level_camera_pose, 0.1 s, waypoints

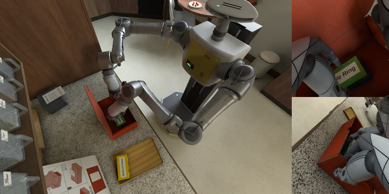R -199 698 431, -23 96 -17, 53 -2 -85, 0, tips 18 49 133, 17 68 135, 7 48 67, -11 46 60. L -167 706 303, 0 100 0, 86 0 51, 33, tips 13 -16 134, 16 -83 136, 7 -48 69, -11 -45 60. Base. Camera 1647, 0 85 52, 100 0 0
R450674358477596483553498415000t500500500i500500500m500500500r500500500 L458676326500600500586500551033t500500500i500500500m500500500r500500500 B500500500

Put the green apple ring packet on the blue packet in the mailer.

R450674358477596483554498416000t500533482i505467483r500499501 L458676326500600500586500551040t499505500i500494500m500501504r500501504
